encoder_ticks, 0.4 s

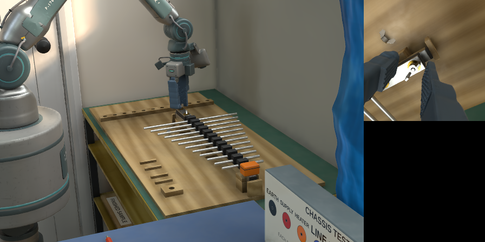R joints -14 38 102 -1 39 55, 570 133 95, 1 -1 -100, 65 76 0, 37. Torso joints 147. Base. Camera 177 -1748 707, 19 92 -33, 97 -22 -5
1887,2482,3209,2038,2495,2674,37,147,0,0,2048

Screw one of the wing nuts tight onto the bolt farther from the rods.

1881,2469,3236,2041,2484,2093,37,147,0,0,2048
